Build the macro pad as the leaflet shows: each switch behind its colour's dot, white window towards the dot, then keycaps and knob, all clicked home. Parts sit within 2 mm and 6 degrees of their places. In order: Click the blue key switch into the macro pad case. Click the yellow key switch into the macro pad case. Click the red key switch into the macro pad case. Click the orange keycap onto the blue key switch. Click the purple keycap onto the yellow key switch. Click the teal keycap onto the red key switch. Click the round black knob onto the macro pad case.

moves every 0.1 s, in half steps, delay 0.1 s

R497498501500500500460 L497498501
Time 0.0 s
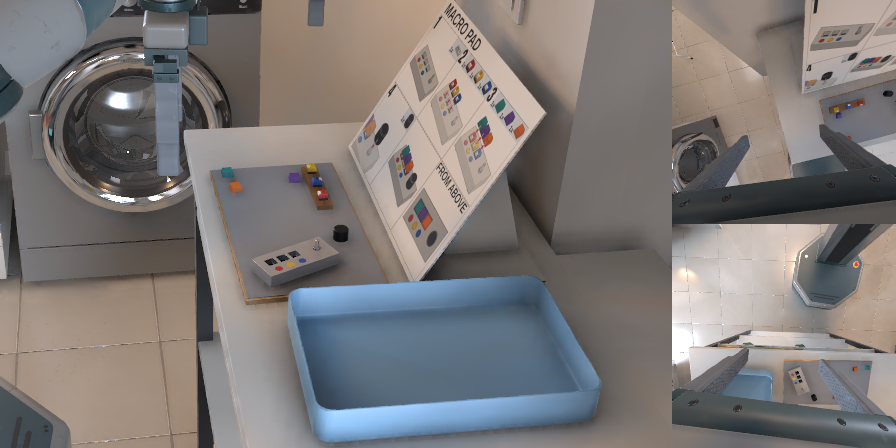C531 R457656548500600500490500599128e419602473 L497662684500600500510500400128e426608731

R502500508500510500460 L495498507
R509504518500524500460 L494498515
R522512542500536500460 L490498536
R537520569500542500460 L485500560
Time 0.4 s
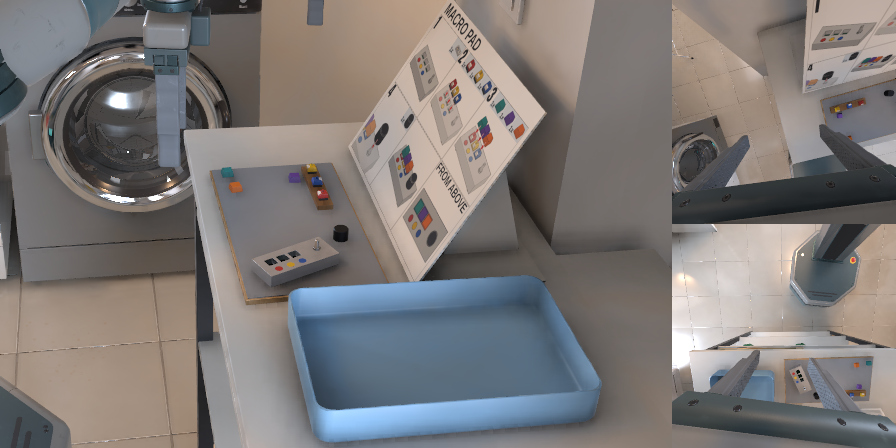C531 R458657549500600500497500600074e420602474 L496662686500600500510500400128e425608731

R550526593500546500464 L482500580
R559532611500546500500e581484597 L479500587
R565536620498546499500e583486608 L482498580
R569538622499546497500 L484498562
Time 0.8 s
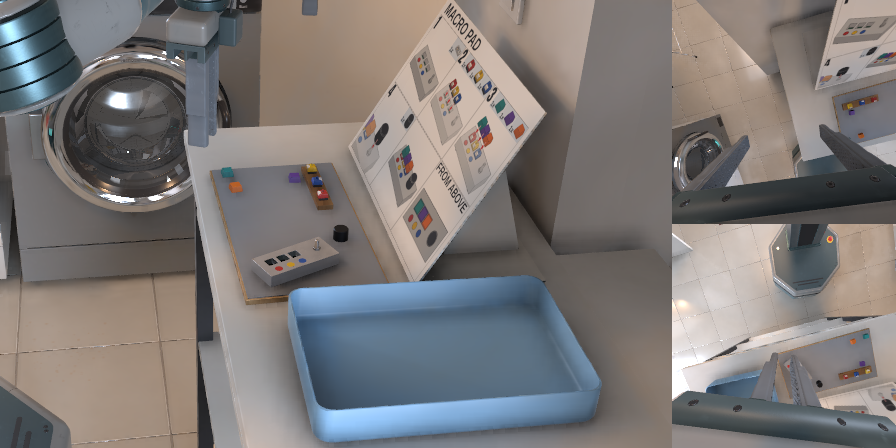C531 R467661564499600500523500597023e431600485 L494663698500600500510500400128e421609738

R569538622501548498500 L488498538
R569538622501548498500
R570538624502548497500
R569538622502546497500
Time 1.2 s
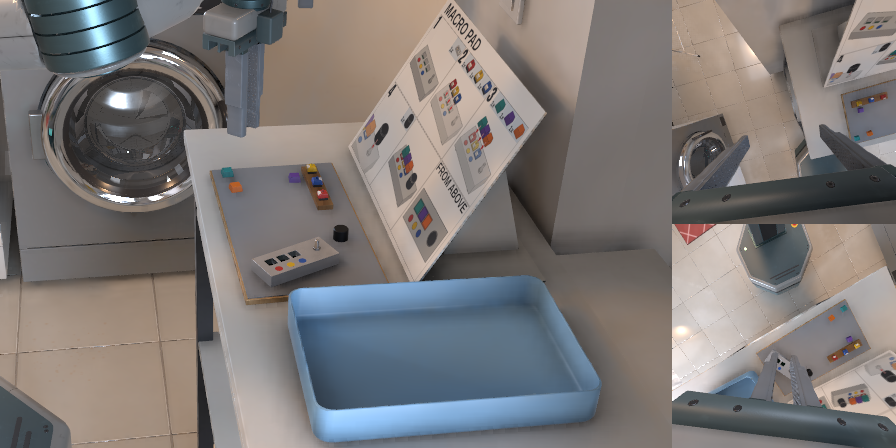C531 R478668584499600499548501588023e443599504 L492663704500600500510500400128e417610742

R570538624502546497500e552512633
R569538622501546498500e547518637
R570544621499546497500
R568552617499546497500
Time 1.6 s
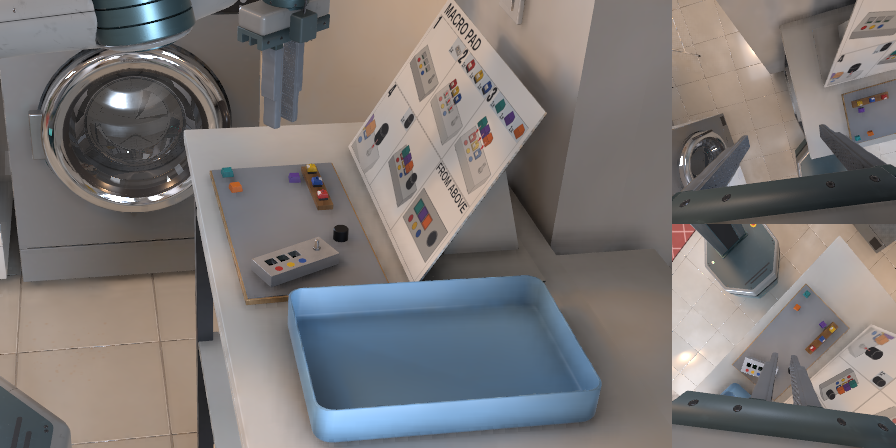C531 R489674605499600500569501572023e452601525 L492663704500600500510500400128e417610742

R562570608499548497500
R555586596502548497500
R542602573502546497500
R529612546502546497500
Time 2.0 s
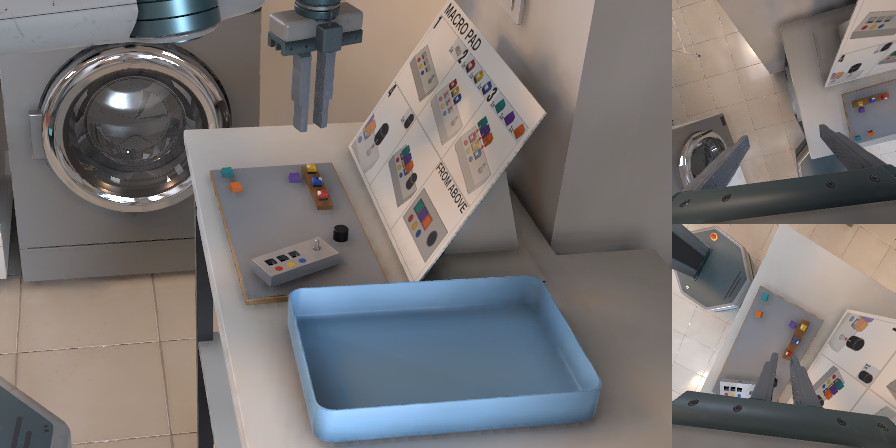C531 R499686623499600499586502551023e457608547 L492663705500600500510500400128e417610743

R515600525501546496500
R506578509501546496500
R502548501501538498500
R499524497501524498500
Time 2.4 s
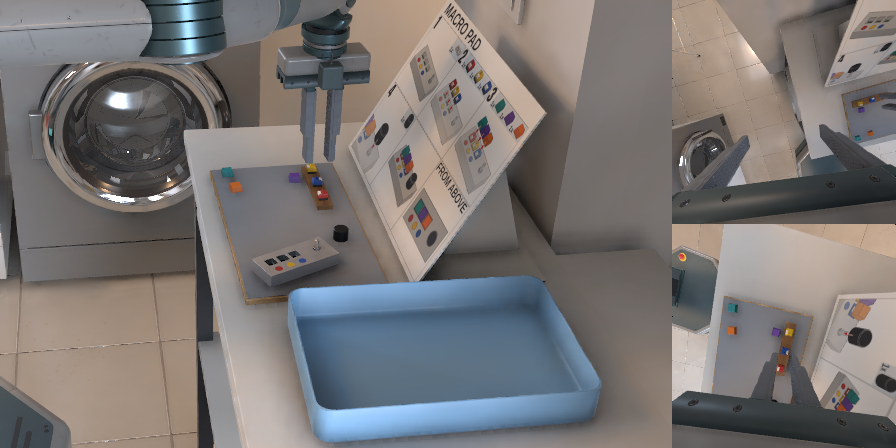C531 R502702627500600499596500528023e458618555 L492663704500600500510500400128e417610743

R498508499
hold
hold
hold
hold
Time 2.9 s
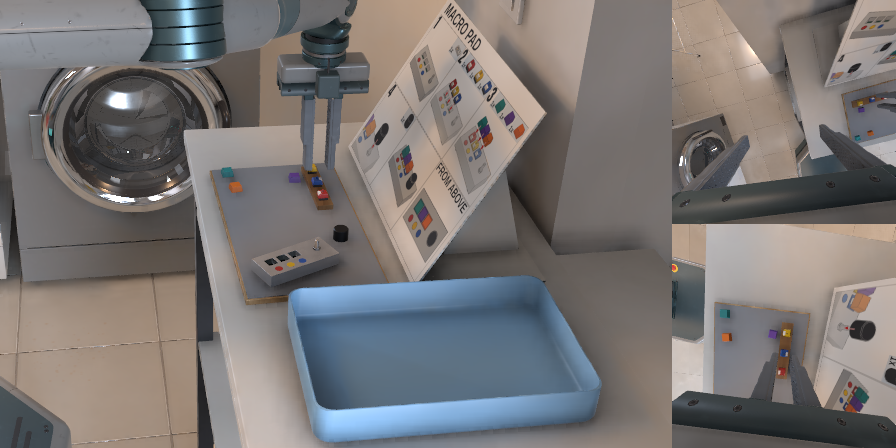C531 R502704628500600500598500520023e458620556 L492663704500600500510500400128e417610743

hold
R498496496 L498496496
R496496495 L496494495
hold
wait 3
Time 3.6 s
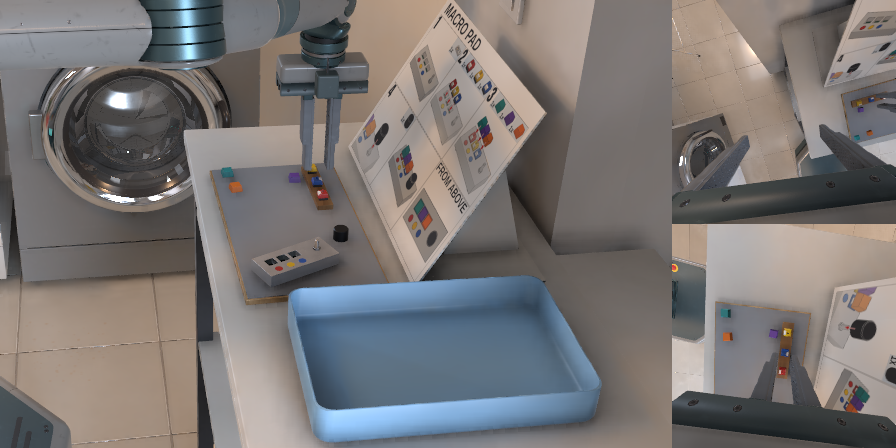C531 R502704627500600500598500520023e458620555 L492662704500600500510500400128e417609742

R499504497500500500487
R499512497
R499520497
R499524497
R497522498
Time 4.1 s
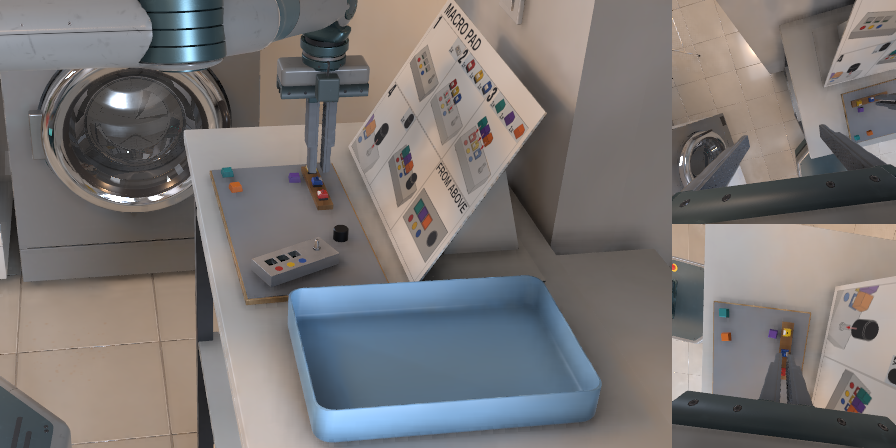C531 R502705627500600500598500520009e458621555 L492662704500600500510500400128e417609742

R497520498
R497514498
hold
R499504497
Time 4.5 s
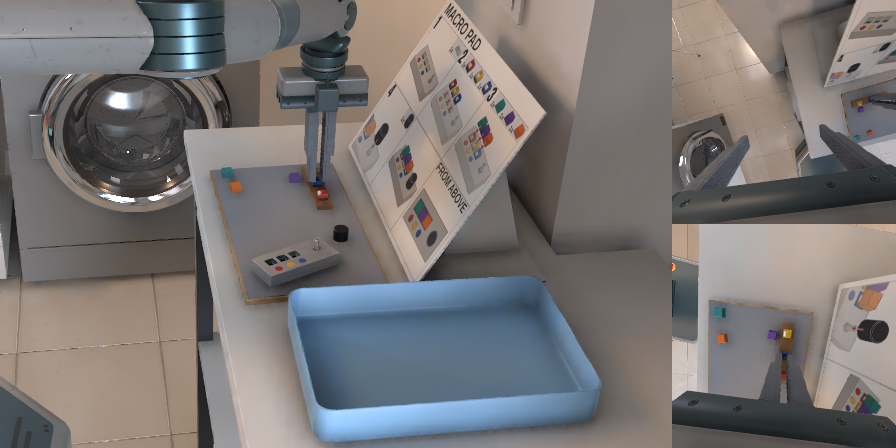C531 R502709627500600500598500520009e459623556 L492662704500600500510500400128e417609742

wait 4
R498502499
hold
hold
R498498496
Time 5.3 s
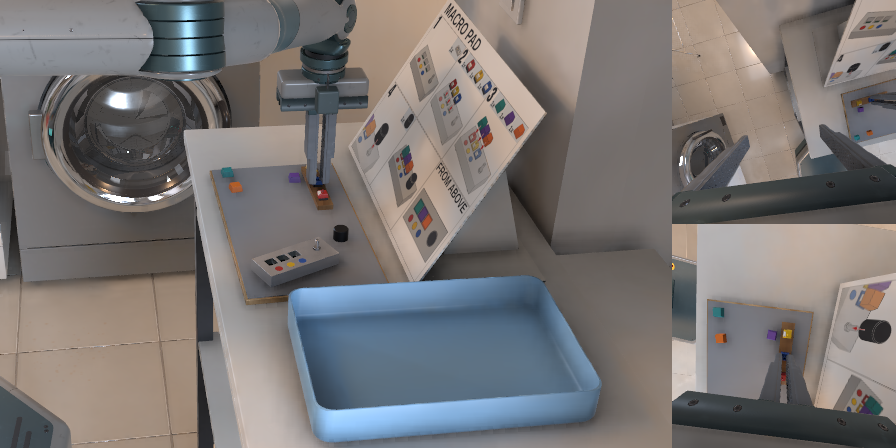C531 R502710627500600500598500520009e459623556 L492662704500600500510500400128e417609742

R498494496
hold
hold
hold
hold
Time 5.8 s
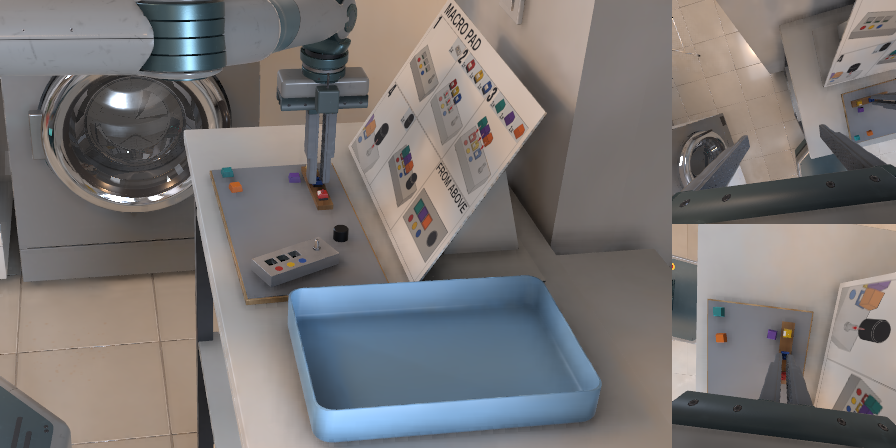C531 R502709627500600500598500521009e459623555 L492662704500600500510500400128e417609742

hold
R498496499500500500491
hold
hold
hold
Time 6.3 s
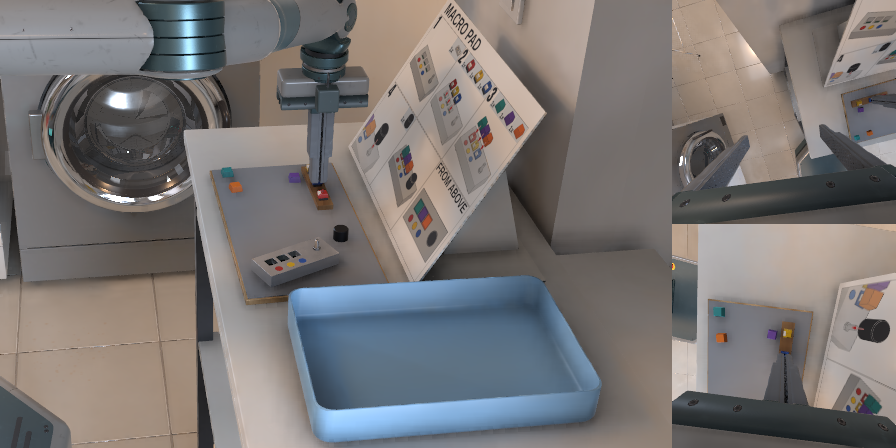C531 R502709627500600500598500520002e459623556 L492662704500600500510500400128e417609742

hold
hold
R499486497
R497472493e499482502
R495454472
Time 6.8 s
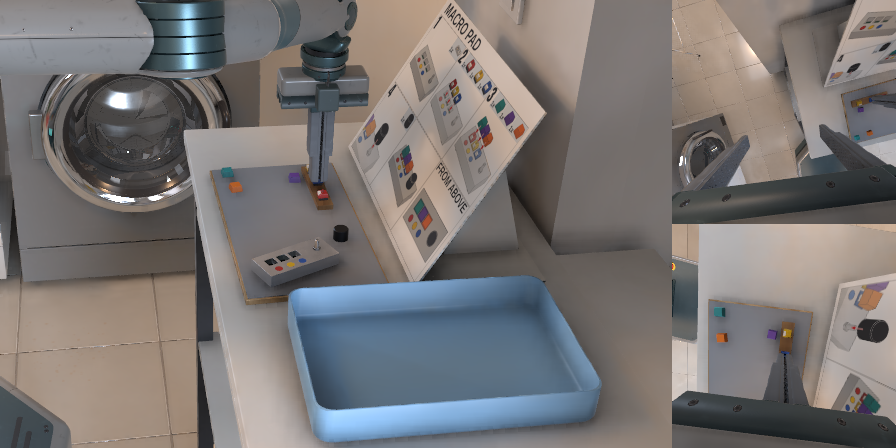C531 R502708627500600500598500521003e459623556 L492662704500600500510500400128e417609742

R489446446500502500500
R482456410502520501500
R478474383502540501500
R475488367502564501500
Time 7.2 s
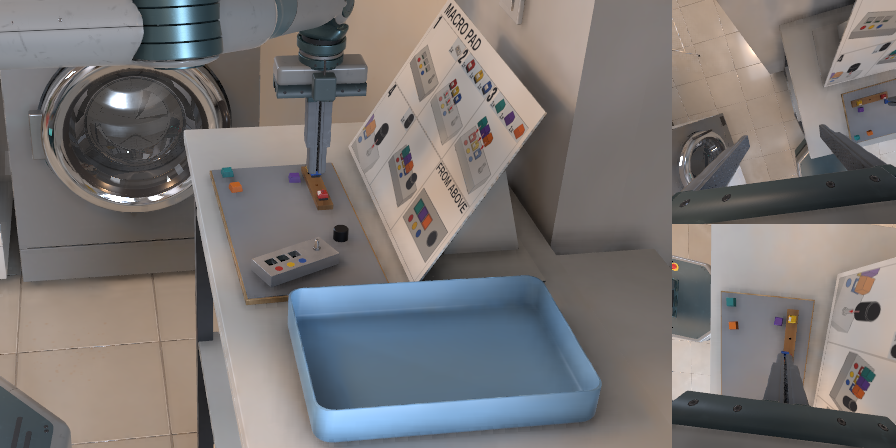C531 R501701618501600500599499515003e458616548 L492662704500600500510500400128e417609742

R474494361499582502500
R473498360499592502500
R473498360499598502500e464480386
R474498365499600502500
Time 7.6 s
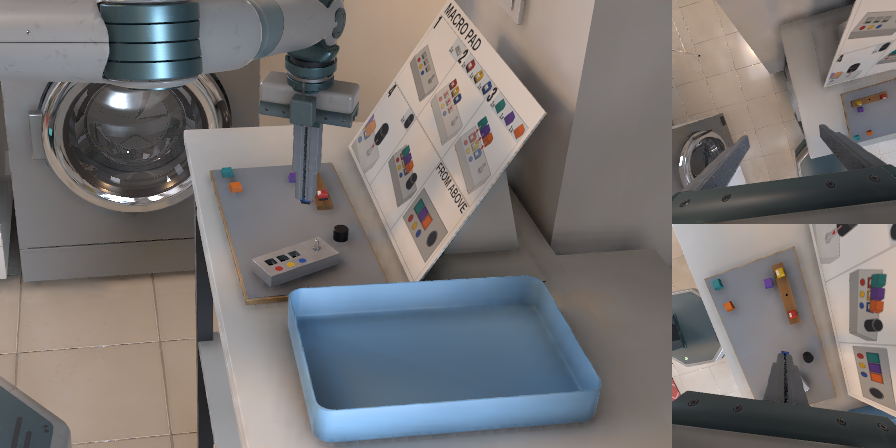C531 R497700595500600500596500470003e455613526 L492662704500600500510500400128e417609742

R476500377499598502500
R481502404500582500500
R486506435500564500500
R492504463500538500500
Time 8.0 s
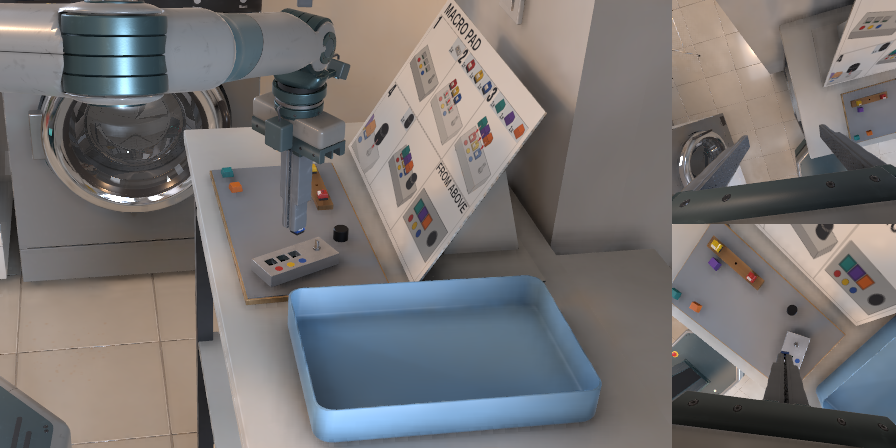C531 R494701576500600500568500427003e448610509 L492662704500600500510500400128e417610742

hold
hold
hold
R498498499500502500500
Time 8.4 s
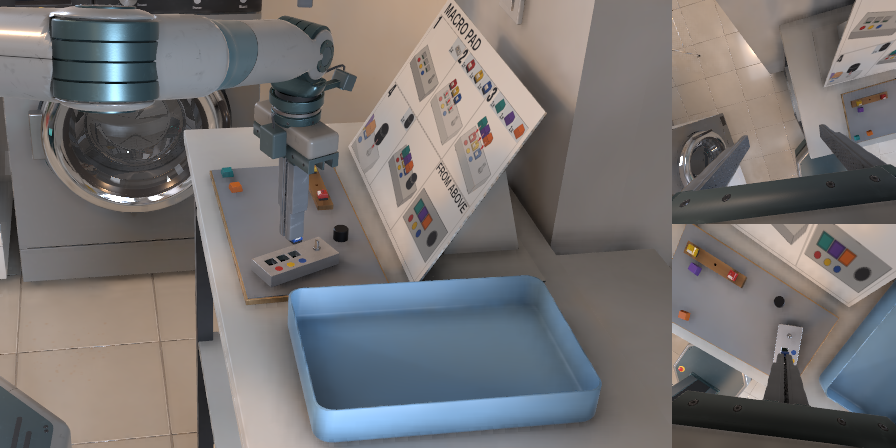C531 R494701573500600500559500419003e447610506 L492662704500600500510500400128e417610742

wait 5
R499498502
hold
hold
R497498501
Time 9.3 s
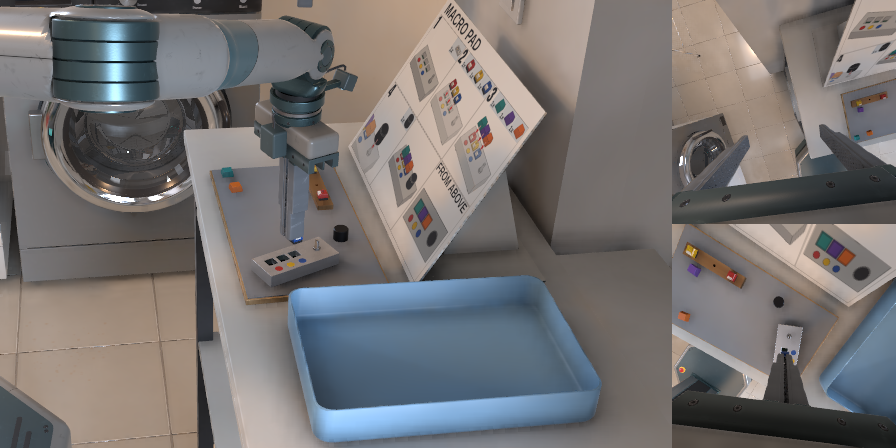C531 R494701573500600500558500419003e447610506 L492662704500600500510500400128e417610742

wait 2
R497508501
R498516499
R497522498
R498520499
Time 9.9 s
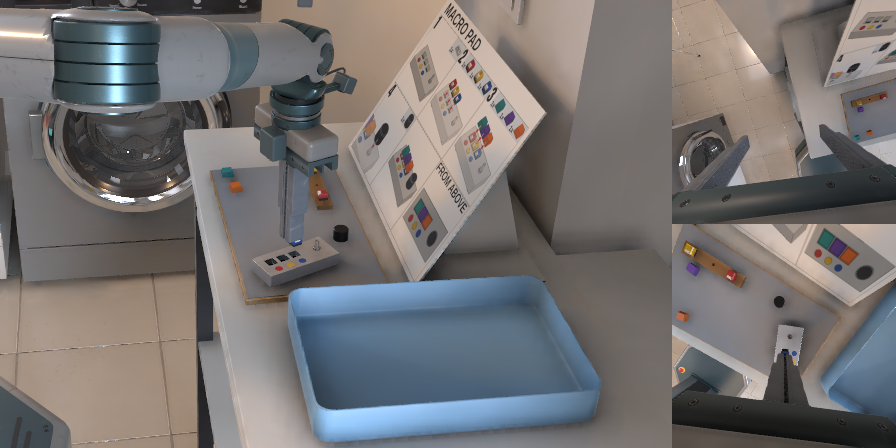C531 R494703574500600500558500419003e447611506 L492662704500600500510500400128e417610742

R497516501
R497512501
R497510501
R498508499
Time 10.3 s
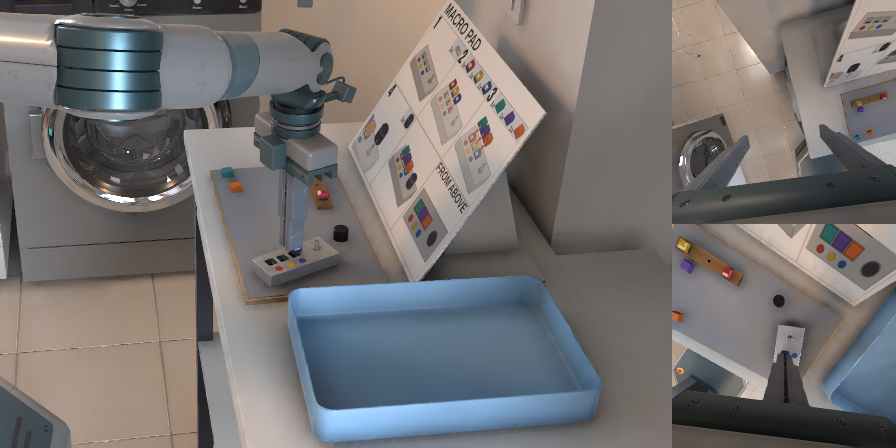C531 R494706574500600500558500419003e447613506 L492662704500600500510500400128e417610742

hold
hold
hold
R497506501
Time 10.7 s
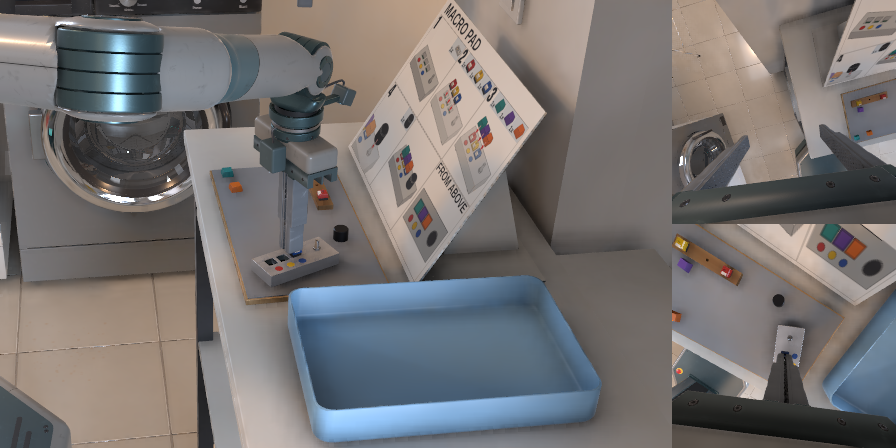C531 R494707573500600500558500419003e448613506 L492662704500600500510500400128e417610742

R497512501
R497514501
R497518501
hold
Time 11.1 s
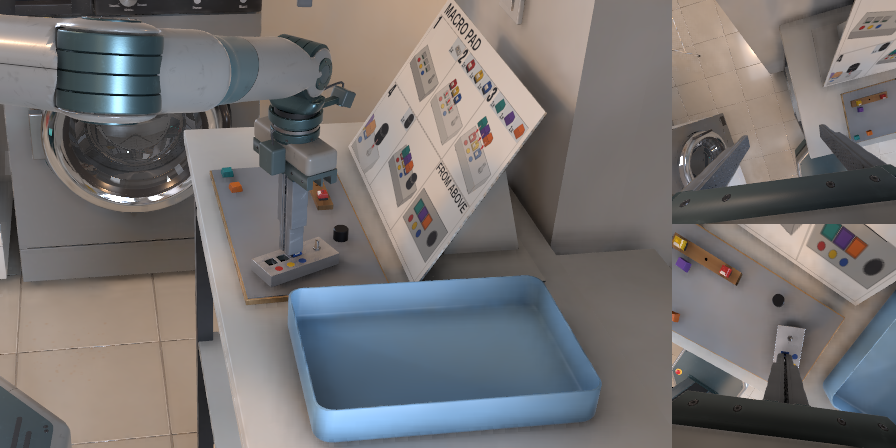C531 R494707573500600500558500419003e448614506 L492662704500600500510500400128e417610742

hold
R497506501
R497496501
R497492501
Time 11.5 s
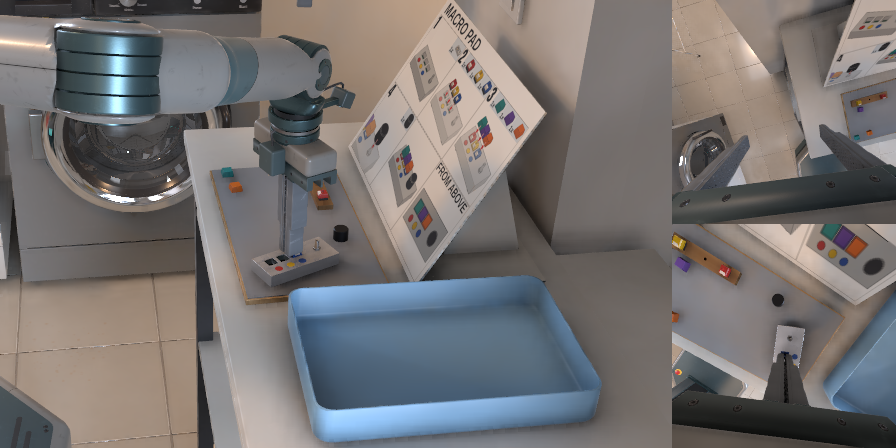C531 R494707573500600500558500419003e448614506 L492662704500600500510500400128e417610742

R497492501500498500500
hold
hold
hold
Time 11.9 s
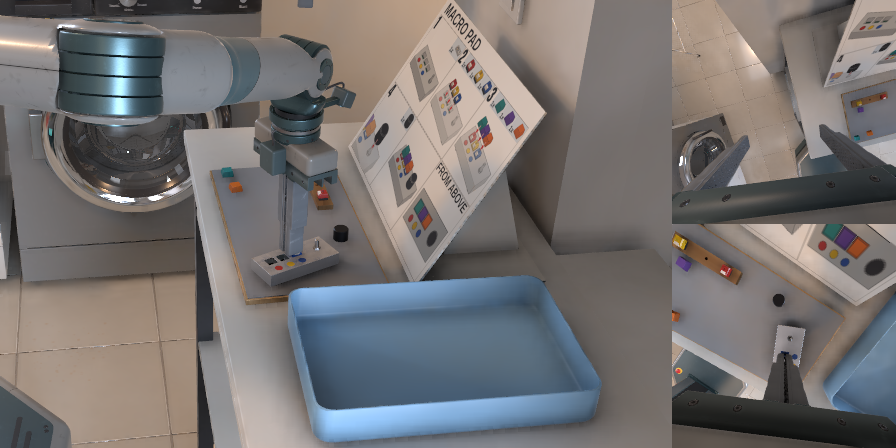C531 R494707574500600500559500419003e448614506 L492662704500600500510500400128e417610742

hold
R498494499
hold
R498496499
R498498499
R498500499500500500510
hold
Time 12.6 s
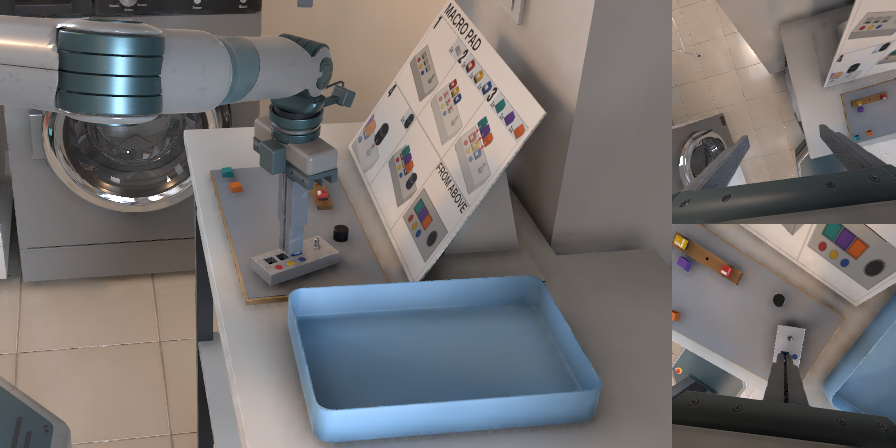C531 R494707574500600500559500419003e448614506 L492662704500600500510500400128e417610742

hold
hold
hold
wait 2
R497488501500500500510
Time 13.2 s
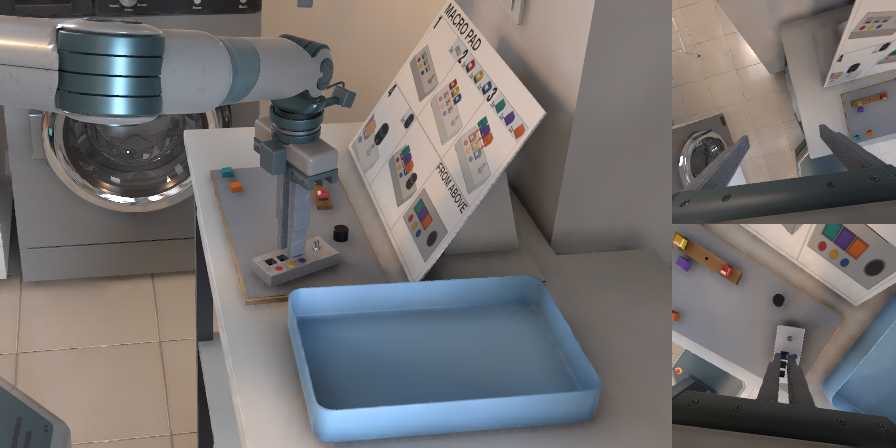C531 R494707573500600500559500419013e448614506 L492662704500600500510500400128e417610742

R498476503e502486508
R500462522
R501458544500504500500
R506466577500522500500
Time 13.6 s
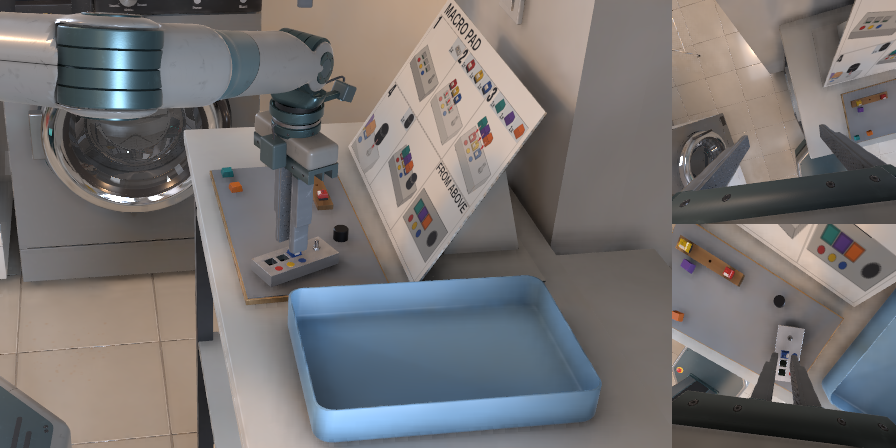C531 R494704574500600500559500419023e448612507 L492662704500600500510500400128e417610742

R507480602500546500500
R508490619500572500500
R509496625498594499500e535494619
R509496628499606497500e530490625
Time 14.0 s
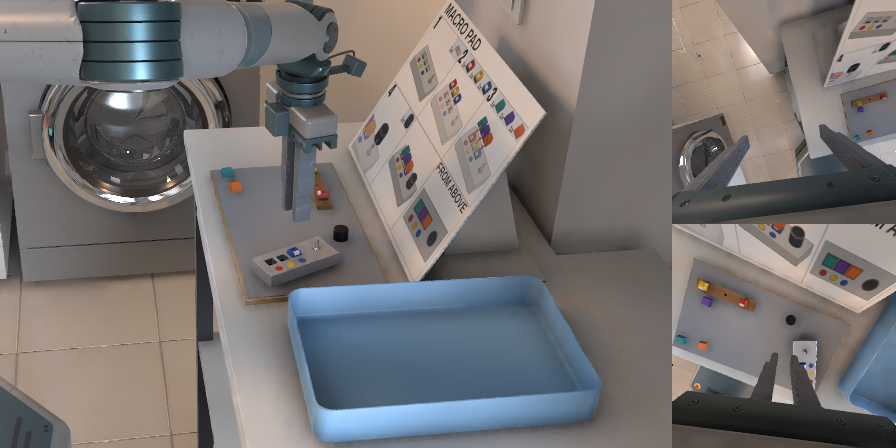C531 R495700589499600500541500409023e452610519 L492662704500600500510500400128e417610742

R509498628501612498500e525492626
R509498628501614498500
R509498628501614498500
R509498628501614498500
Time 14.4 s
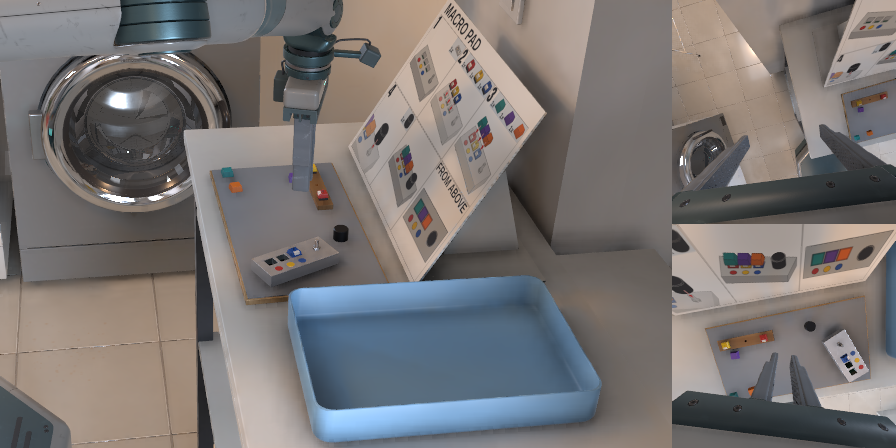C531 R497700610500600500481500402023e456608539 L492662704500600500510500400128e417609742

R509498625501614498500
R508504615501614498500
R506510601501612498500
R503518570501596498500
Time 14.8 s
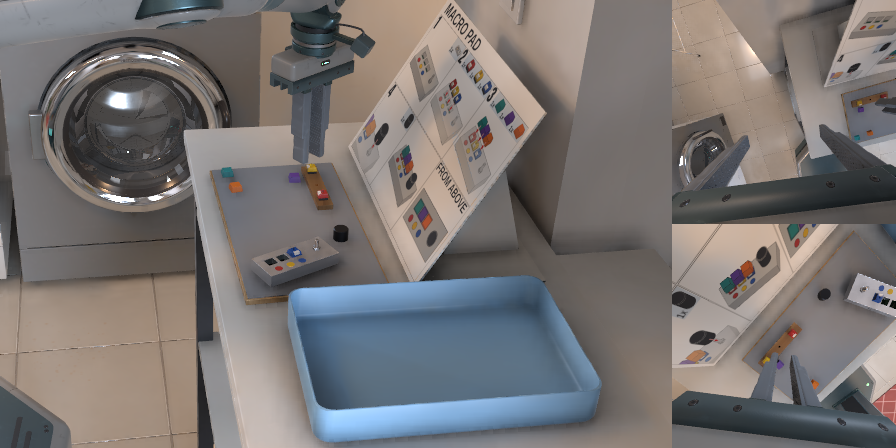C531 R498701631500600500426500433023e457608560 L492662704500600500510500400128e417609742

R501522542501574498500
R500516517500544500500
R499508504500522500500
hold
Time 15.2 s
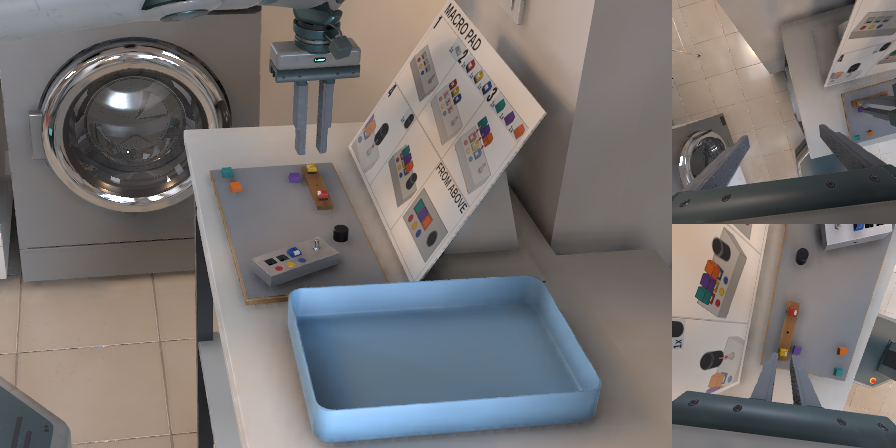C531 R499704640500600500404500473023e456611570 L492662704500600500510500400128e417609742

hold
R498498499
hold
R498502499501500498490
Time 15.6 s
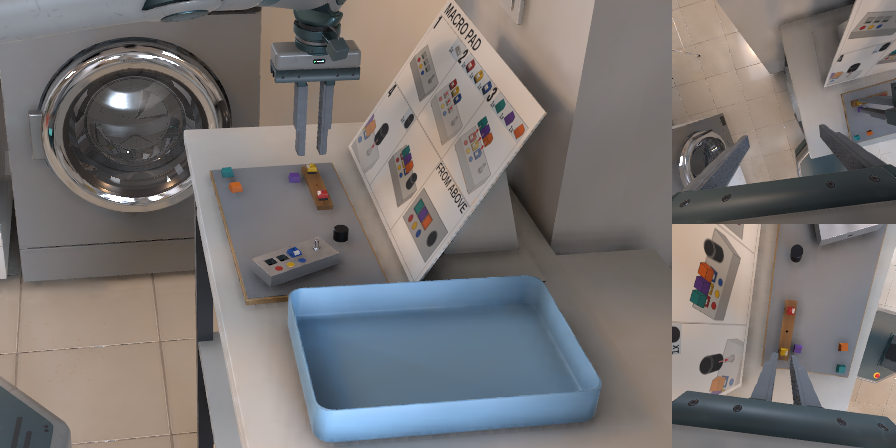C531 R499704640500600500403500477023e456611571 L492662704500600500510500400128e417609742

R499508497
R499516497
R499520497
R499520497
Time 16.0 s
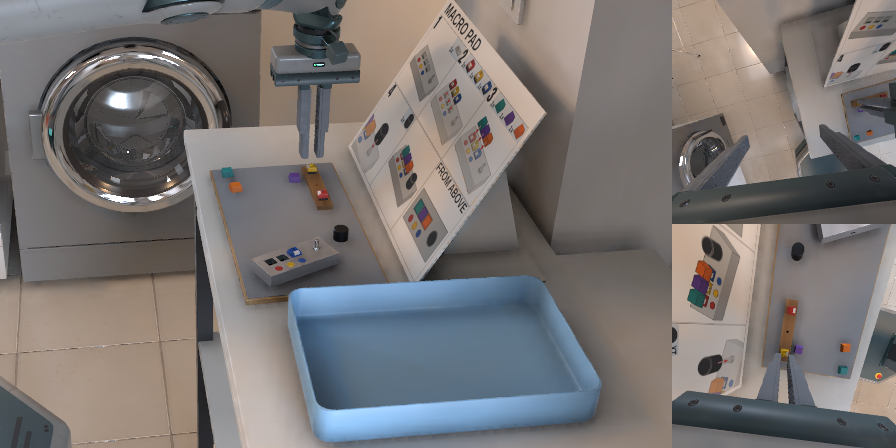C531 R499706640500600500403500477013e456612571 L492662704500600500510500400128e417609742

R497516498
R497510498
hold
hold
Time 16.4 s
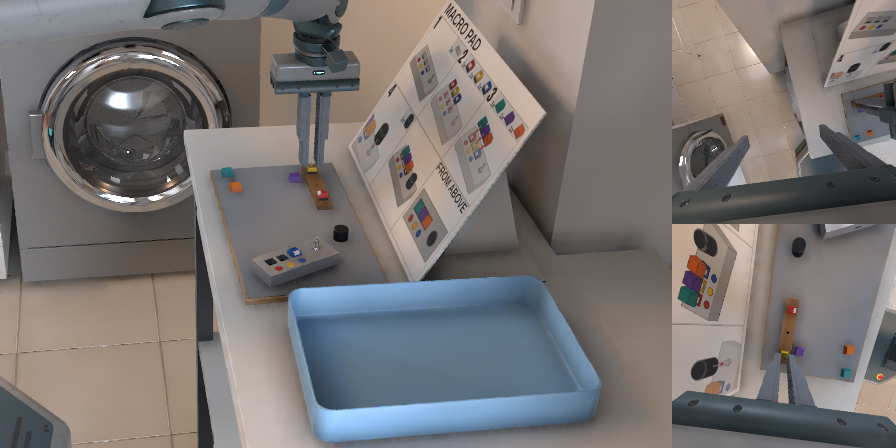C531 R499709640500600500403500477013e456614571 L492662704500600500510500400128e417609742

R498498499500500500488
hold
hold
hold
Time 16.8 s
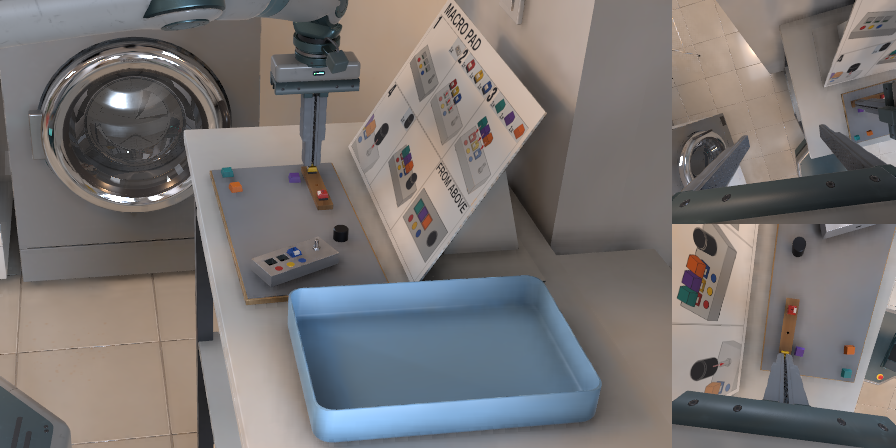C531 R499709640500600500403500477003e456614572 L492662704500600500510500400128e417609742

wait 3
R498498496
hold
hold
R498486496
R497474493
R496456478
R492446456500496500500
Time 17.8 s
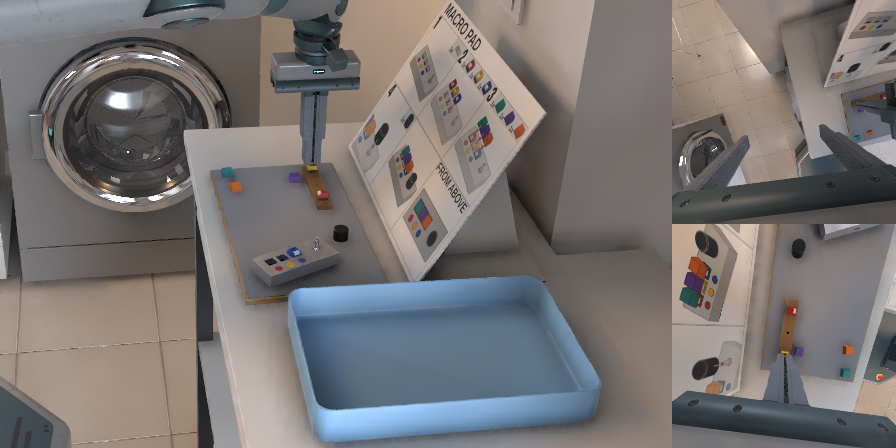C531 R499708640500600500403500477003e456613571 L492662704500600500510500400128e417609742

R487454423500478500500
R482470395500456500500
R478486376499428502500
R479494369499406502500
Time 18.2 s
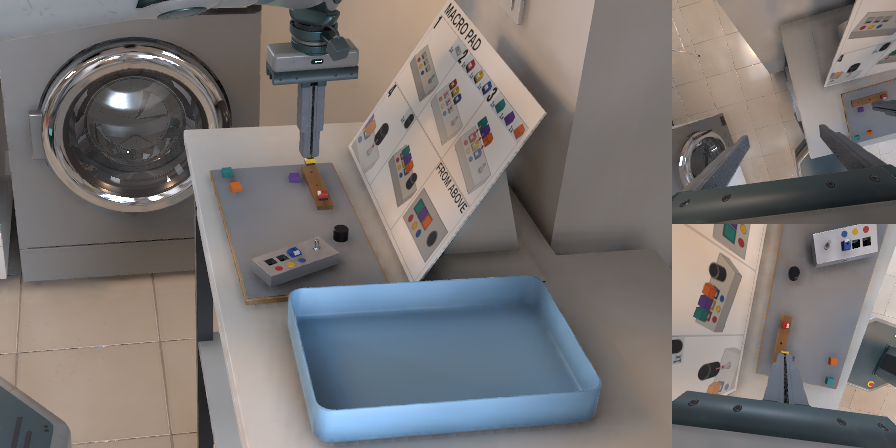C531 R498701630501600500406501467003e456606560 L492662704500600500510500400128e417609742

R477498368499392502500e492502373
R477498368499388502500e485502373
R477498368499386502500e480506374
R477498368499386502500e475508378
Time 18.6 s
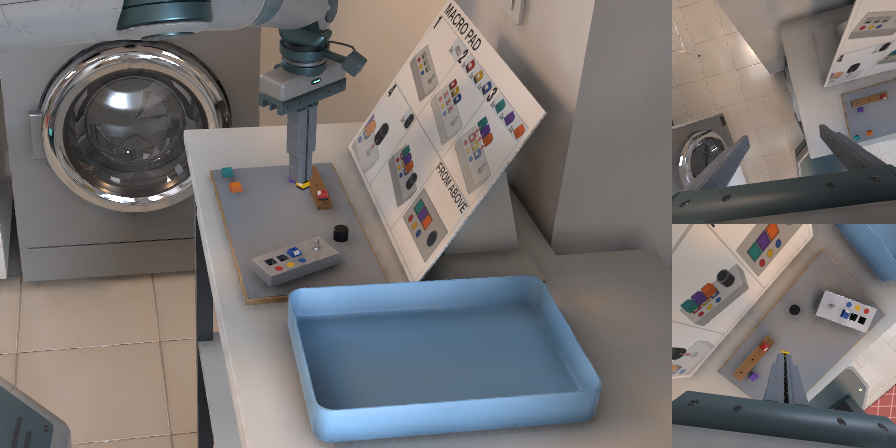C531 R495700609501600500438500422003e455605538 L492662704500600500510500400128e417610742

R477498368499386502500
R479498369500386500500
R478498376500386500500
R481500390499388502500
